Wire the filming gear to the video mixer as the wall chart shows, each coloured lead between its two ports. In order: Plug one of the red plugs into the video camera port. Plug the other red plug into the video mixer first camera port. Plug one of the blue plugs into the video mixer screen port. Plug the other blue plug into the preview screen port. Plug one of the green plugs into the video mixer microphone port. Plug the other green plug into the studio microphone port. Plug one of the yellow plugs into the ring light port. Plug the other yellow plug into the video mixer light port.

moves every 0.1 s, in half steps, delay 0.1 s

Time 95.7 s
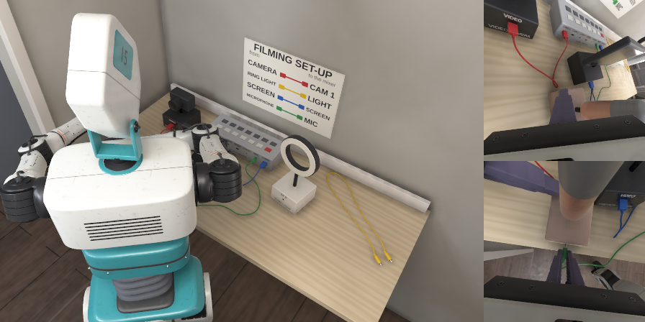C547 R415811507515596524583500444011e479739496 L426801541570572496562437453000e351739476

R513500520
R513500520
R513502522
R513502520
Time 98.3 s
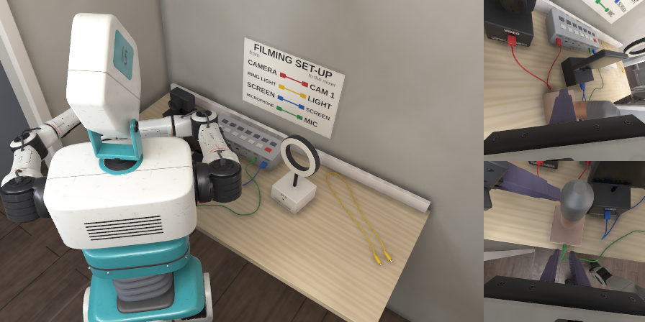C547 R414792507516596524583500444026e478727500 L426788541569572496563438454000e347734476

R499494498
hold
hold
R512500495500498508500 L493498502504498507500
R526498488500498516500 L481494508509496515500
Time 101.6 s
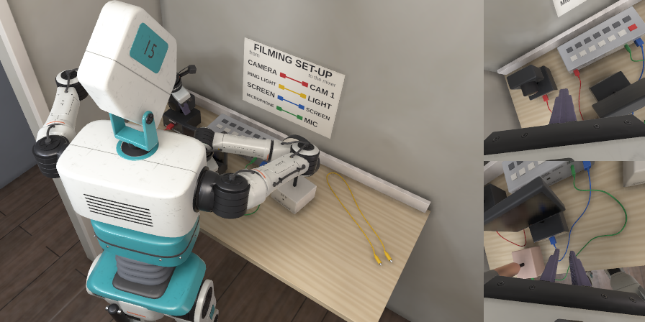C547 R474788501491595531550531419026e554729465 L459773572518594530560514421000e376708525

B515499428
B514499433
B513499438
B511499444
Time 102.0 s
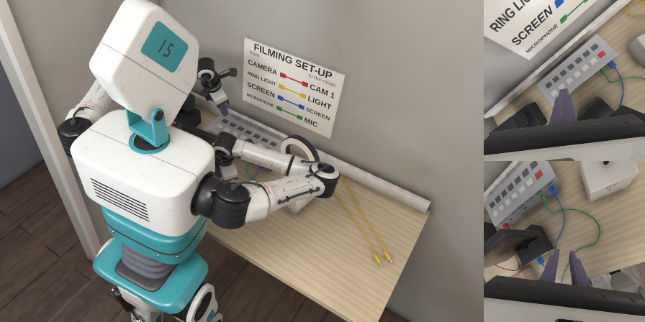C547 R495788497498595532530531410026e564729444 L496773570524594526541514410000e405708542

B509500453
L498500499 B508500462
L498500501 B506500472
B504500482
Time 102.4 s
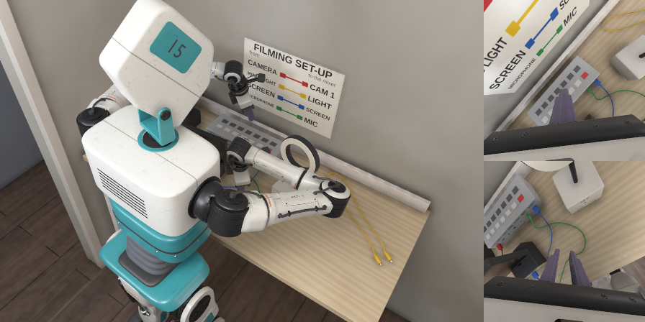C547 R508788492503595532516531406026e568729429 L519773564528594522527514405000e425708550

R498500501 L498500501
R498500501
hold
hold
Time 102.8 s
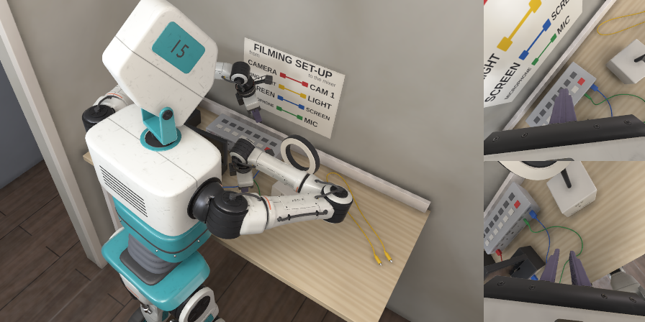C547 R510788491504595531514531406026e568729426 L524773562529594521524514404000e429708552

L500500500
hold
hold
hold
R517500492500506500500
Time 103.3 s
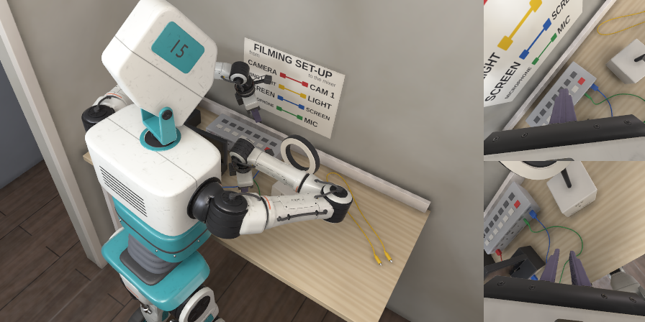C547 R510788491504595531514531406026e568729426 L524773562529594521524514404000e429708552

R538502483500512500500
R563502471498518499500
R586504463498526499500
R596506459498530499500
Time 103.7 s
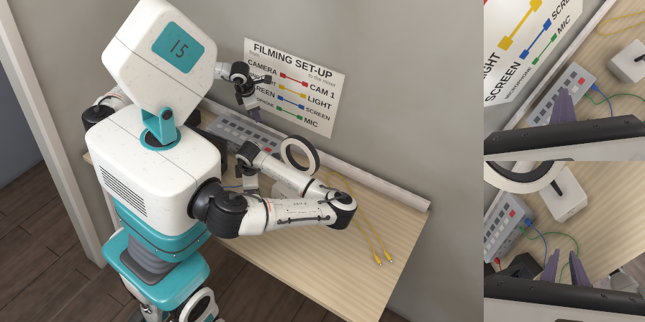C547 R518789487507595530505530405026e571728419 L524773562529593521524514404000e429708552

R598506457498530499500e515480411
R598508457498530499500e510474414
R597508459499532498500
R597510459499534498500
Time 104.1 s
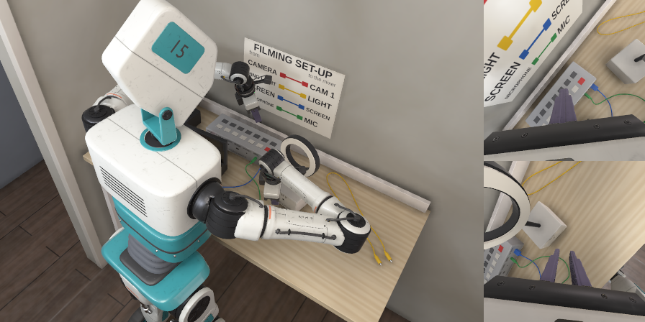C547 R540790478514595527483529406026e574724398 L524774562529594521524514404000e429708552

R597516459499534498500
R597518459498532499500
R597518459496532499500
R596518457494534498500
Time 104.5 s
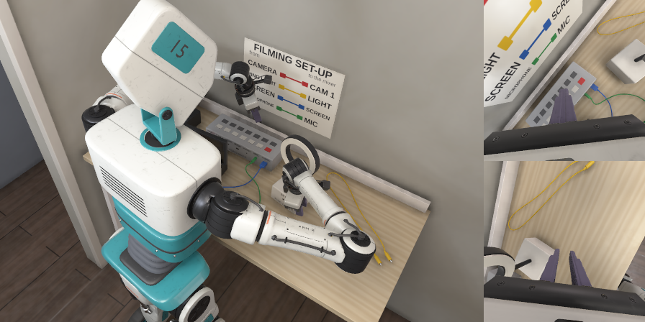C547 R562793469521595521460528413026e573722384 L524773562529593521524514404000e429708552

R596518457494534500500
R596514457491534502500e499488489
R594512456487536503500
R594510456483538502500
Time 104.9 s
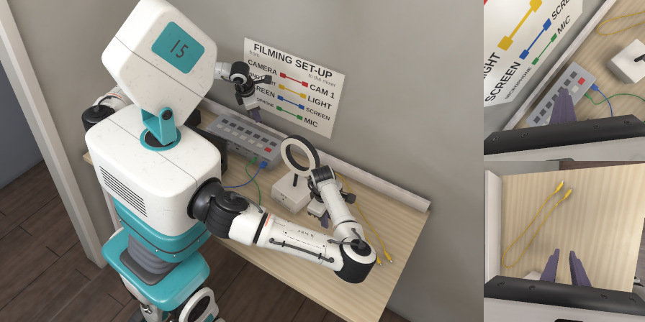C547 R584797459524597510438523425026e572720378 L524773562529593521524514404000e429708552

R595510455481538503500
R593514454480538505500
R590522457478536505500
R587532461476536504500
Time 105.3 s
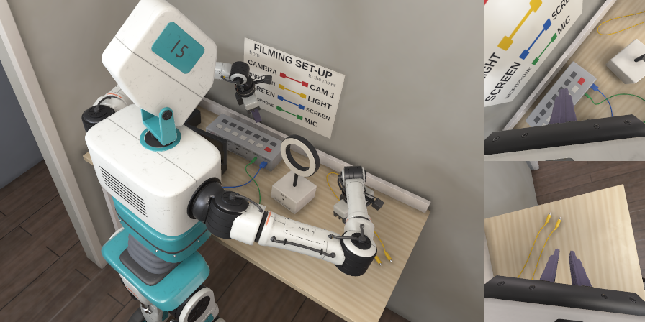C547 R605800449520597490418511444026e573721384 L524773562529593521524514404000e429708552

R580538463477532502500
R557532472482524499500
R534524482488514499500
R517512492
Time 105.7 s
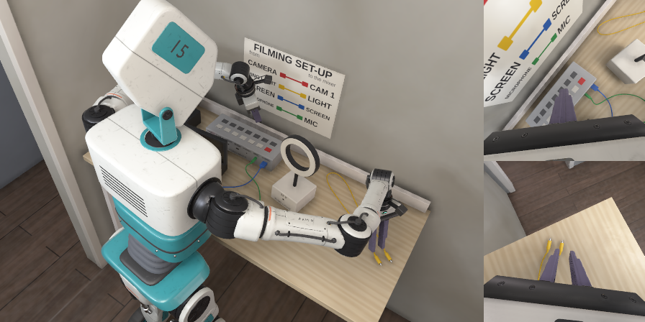C547 R621807441511595470406500465026e574725400 L524774562529593521524514404000e429708552

R507504498499500498500
hold
hold
R500510500
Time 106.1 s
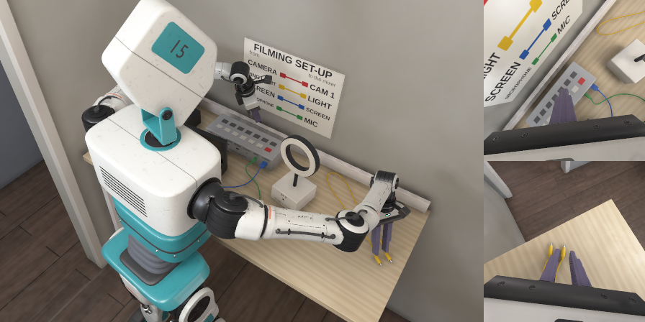C547 R624809440511594467406500467026e574726403 L524773562529593521524514404000e429708552

R501520498
R502528499
R502532499
R501532498500502500500
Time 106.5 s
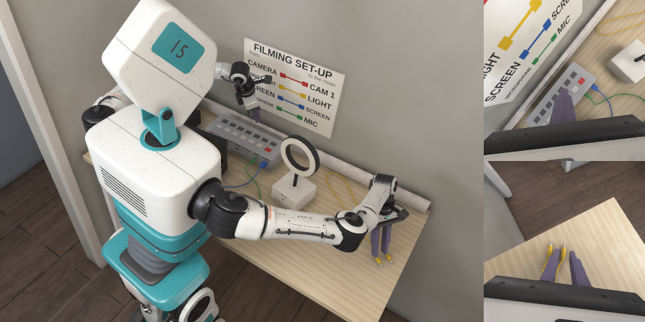C547 R624813439511594467406500467026e573728403 L524773562529594521524514404000e429708552

R500526500
R500518500
R501512498
hold
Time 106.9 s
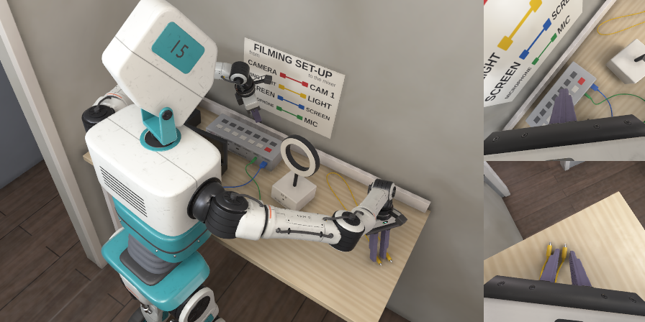C547 R624819439511594467405500468026e573731405 L524774562529594521524514404000e429708552

hold
R499500502500500500474
hold
hold
hold
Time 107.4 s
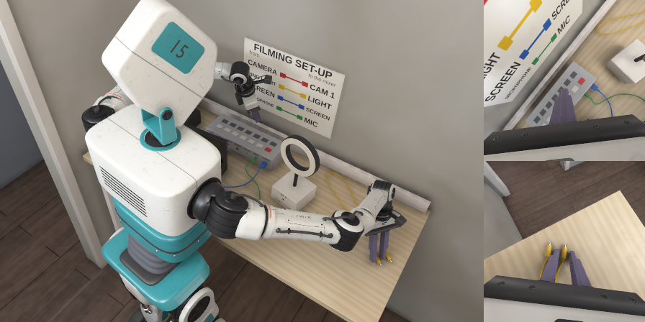C547 R624819439511594467405500468020e572731406 L524773562529594521524514404000e429708552

hold
hold
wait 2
R497484503504492499500 L506504491496492499500
R492466508507482498500 L515510483491480496500
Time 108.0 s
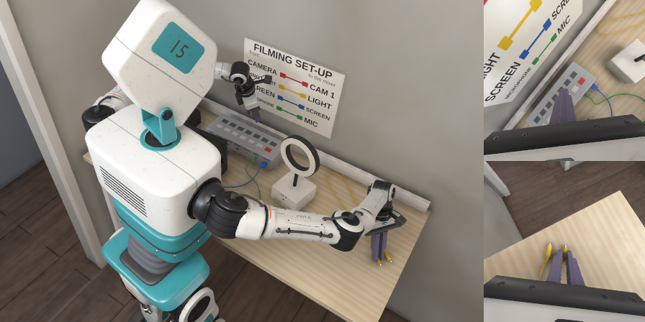C547 R624819439511594467405500468011e572731406 L524773562529594521524514404000e429708552

R479448515513470497500 L527516470486468492500
R463436523518458496500e505456417 L535520462482458489500
R446436531518452496500 L538522456478452490500
R432446538515448498500 L539522454476450490500
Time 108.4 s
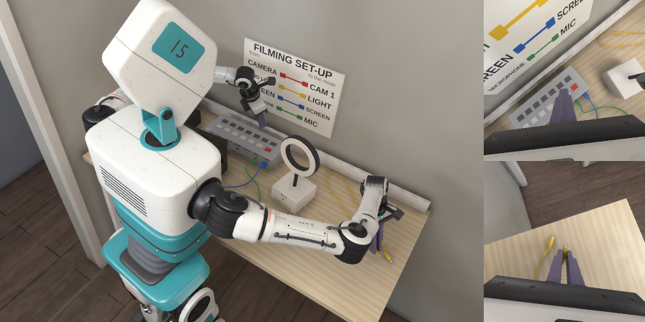C547 R619808443521596480415507447011e574724391 L529777556529594518546502411000e434711550

R427458543513448497500 L541524455476450490500
R422468544511450497500 L540524457475450491500
R418474545509452498500 L540522457471452492500
R418478545507454498500 L538522456469454492500
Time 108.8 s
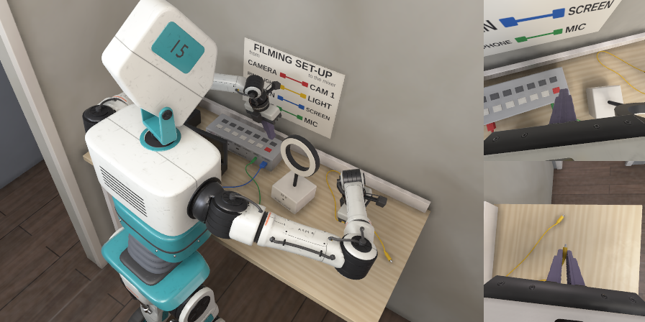C547 R603798452528596500442517420011e572719379 L538782546530595511576483437000e443716545

R418480545504456499500 L536524458465458493500
R417480542502456499500 L535524460461460492500
R416480544501456498500e506498518 L533524461459462491500
R416480544499458498500e508498531 L529522460456466493500
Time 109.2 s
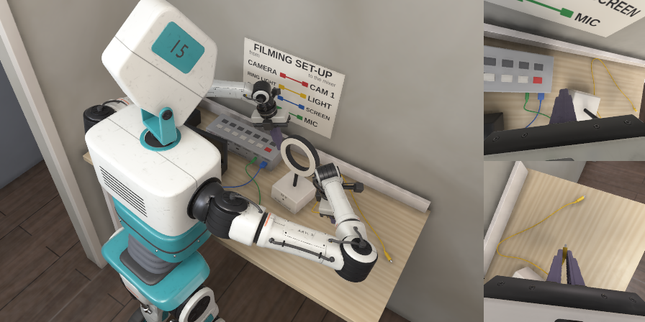C547 R585793462528595513474521406011e572719378 L546787537534594495590466473000e448722541

R414482544497458497500e510502542 L529522460454468494500
R415486542497456495500 L528522458454470494500
R417490542495456495500 L524520457454470494500
R416492544493454494500 L521518458458472495500
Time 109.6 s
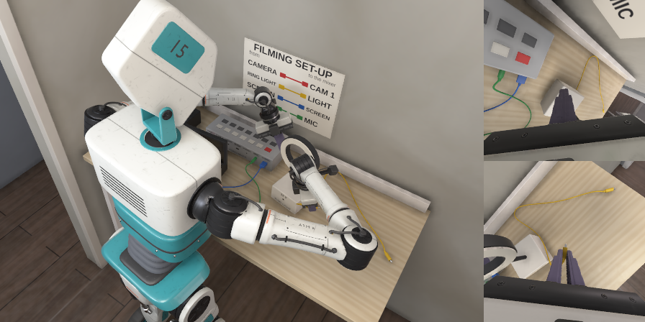C547 R566789471525594521507520402011e574719387 L553793527542587473591459510000e450731538

R418502543492454492500 L517514467468480498500
R421516539492454490500e499512576 L510510478478488498500
R432538532492454490500 L505504489490494499500
R445558527492456490500 L501502496498498499500
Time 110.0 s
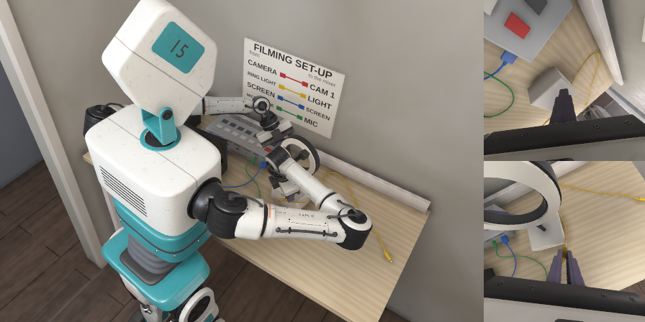C547 R547790481524594524542512410011e575722404 L557796520549577459586464535000e450738535

R462574519492462492500
R474578514492468492500
R484564506495478495500
R491542502499488498500
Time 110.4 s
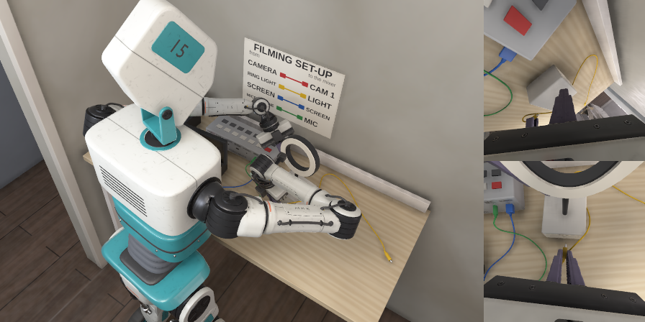C547 R538805486524594524568502426011e572730414 L557796520550576459586464536000e449738535

R498520499
R498506499500498500500
R500500500e500492506
Re500492506
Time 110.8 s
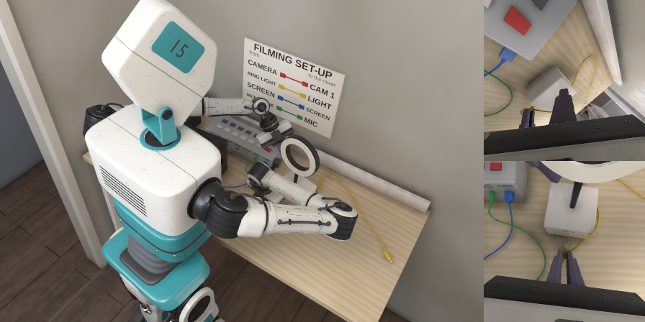C547 R537811486524594525572500430011e571733415 L557796520550576459586464536000e449738535

hold
hold
hold
R508500508 L501508498
R519500515 L499516498
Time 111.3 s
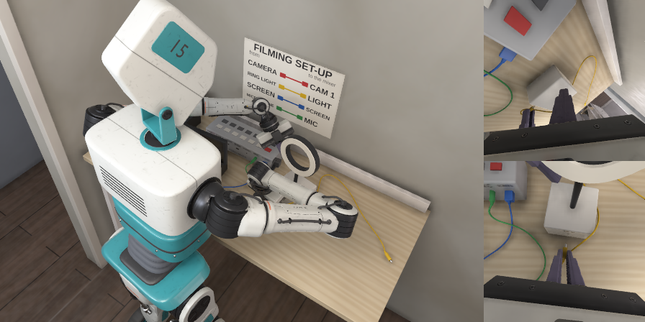C547 R537811486524594525572500430011e571732415 L557796520550576459586464536000e449738535

R522500520 L499520498
R522498520 L501520498
R518498517 L501520498
R515500514 L501516498
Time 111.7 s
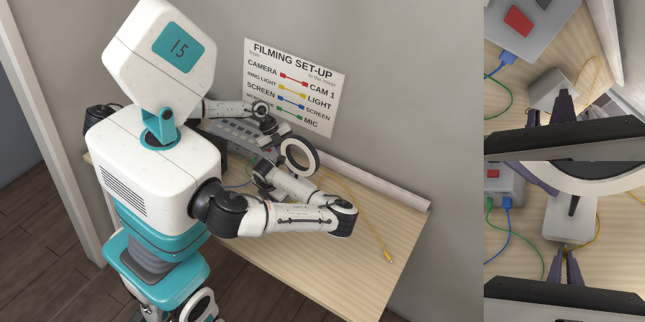C547 R541811490524594525572500430011e571731416 L557800519550576459586464536000e450740533

R513500514 L500512500
R514500516 L500514500
R516500517 L500516500
R518500519
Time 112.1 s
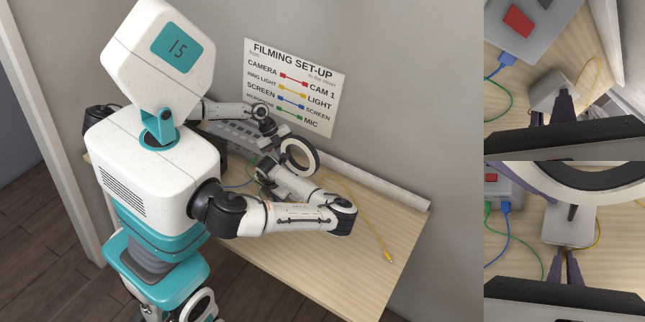C547 R543811491523594524572500430011e571730416 L557801519550576459586463536000e450740533

hold
R513500514
R505500505
R498500499
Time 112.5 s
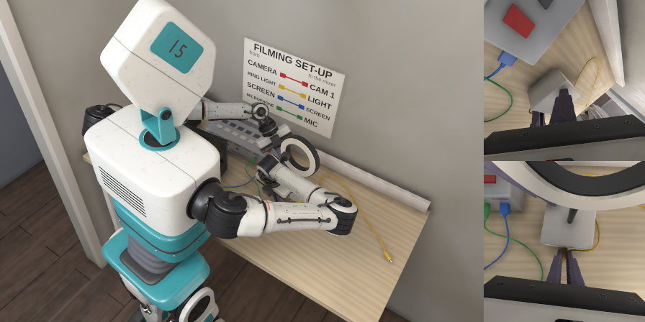C547 R544811492523595523572500430011e571730417 L557801519550576458586463536000e450741533

R497500497
R495500497
hold
hold
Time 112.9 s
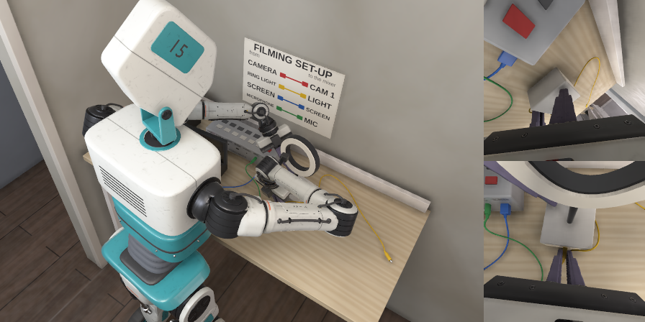C547 R544811492524594525572500430011e571731416 L557801519550576458586463536000e450741533

R498500499498500501515 L500504500
R500500500 L500492500
L500470500500500500500
R502498501 L502448501
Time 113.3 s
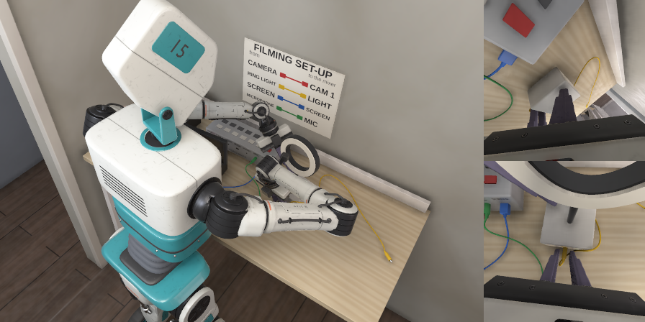C547 R544811492524594524572500430025e571731417 L557800519549576458586464536000e450740533

R500490500 L500448500
R500478500 L500456500
R497464497 L500474500
R495452495
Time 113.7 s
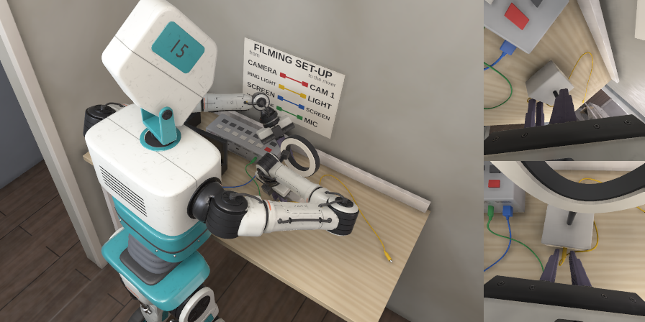C547 R544807492524594524572500430026e571730416 L557789519550576459586463536000e449736536

R494442492e509468498
R490438489
R492446492
R493458494
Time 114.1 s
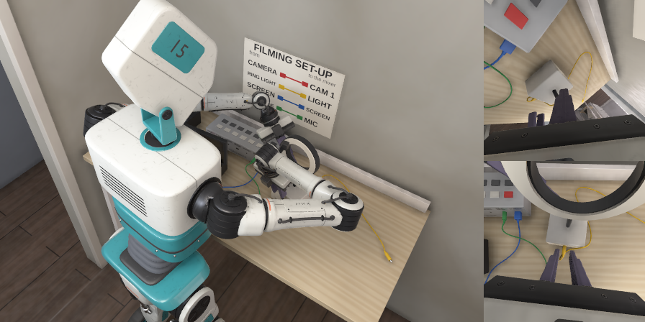C547 R542794490524594525572500430026e573723416 L557789519550576458586464536000e449735537

R497476497
R499494498500500500500
hold
R500502500
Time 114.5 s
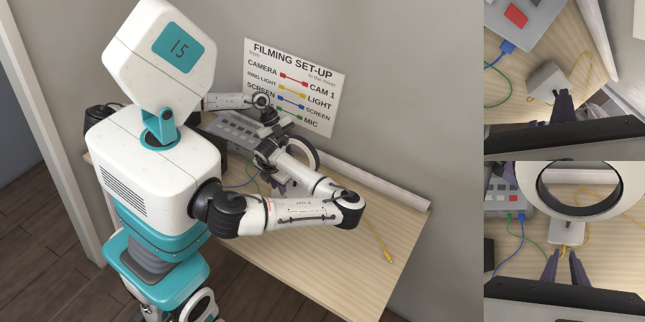C547 R541790489524594524572500430026e573721416 L557789519550576458586464536000e449735537

L499500502
L496500507504500501500
L490502514511498505500
L483502526520494509500
L472502542530492512500
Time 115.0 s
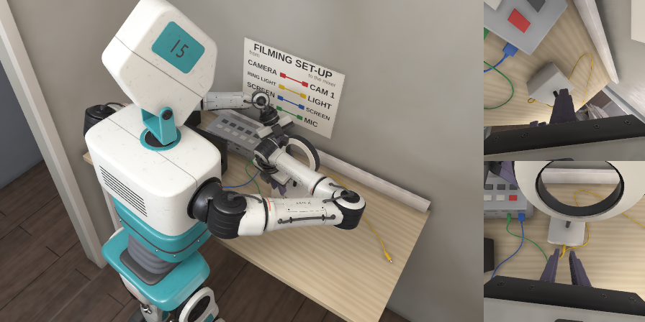C547 R541790490524594524572500430026e573721416 L556789520549578462586463535000e448734537

L462502556538490514500
L456502567543490517500
L449500576545490518500
L446498581543492517500
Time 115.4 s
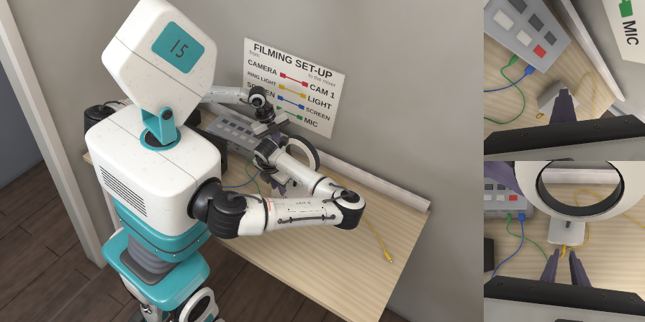C547 R541790490524594524572500430026e573721416 L548789532542590489588463531000e445727542

L446496579534496513500
L452496572522498510500
L463498552514500508500
L477498531509500504500
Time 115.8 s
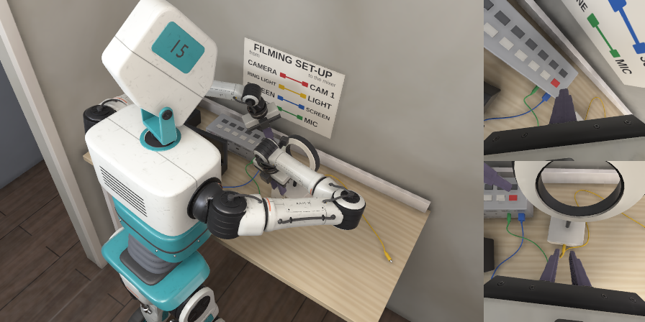C547 R541790490524594524572500430026e573721416 L536789550532593514590465526000e440721546

L490500514
hold
hold
L500500500
